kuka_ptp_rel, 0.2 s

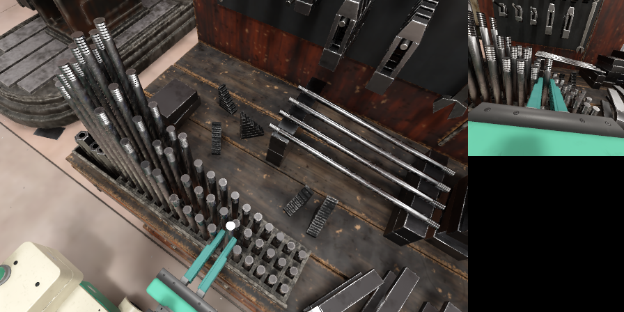R joints 13 51 -95 123 -161 29 -146, 322 602 146, 0 99 -14, 100 0 -1, 17. Camera 401 512 722, -27 41 -87, 83 56 0

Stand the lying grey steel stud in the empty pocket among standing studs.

PTP_REL {A1 -0.17, A2 -0.06, A3 -0.03, A4 -0.20, A5 -0.24, A6 -0.08, A7 0.14}
GRIP(0.3)
